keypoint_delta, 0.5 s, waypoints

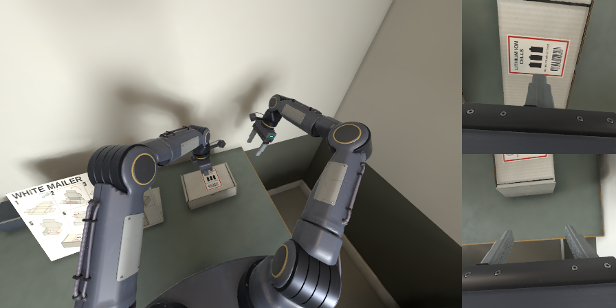R 106 592 593, -39 91 -14, -35 0 94, 80. L -112 643 480, 2 100 2, 35 1 -94, 0. Base. Camera 788, 0 74 68, 100 0 0

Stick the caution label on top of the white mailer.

R500500500 L411421440540498452499498564 B500500500
